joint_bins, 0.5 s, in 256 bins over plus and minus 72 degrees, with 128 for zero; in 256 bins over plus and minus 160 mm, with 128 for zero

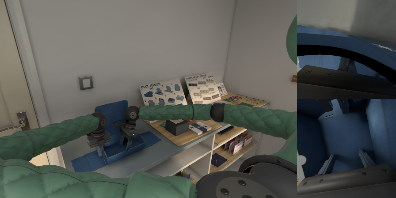R joints 74 11 -83 84 83 -75 -30, 782 217 19, -6 33 -94, 99 17 0, 71. L joints 89 57 -103 103 83 -75 58, 783 351 19, 7 1 -100, 18 -98 0, 3. Torso joints 659. Base. Camera 5 413 604, 85 -39 -34, -42 -91 -1

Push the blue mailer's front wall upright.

145 136 123 151 119 112 145 254 131 128 125 129 129 129 128 8 120 128 128 128
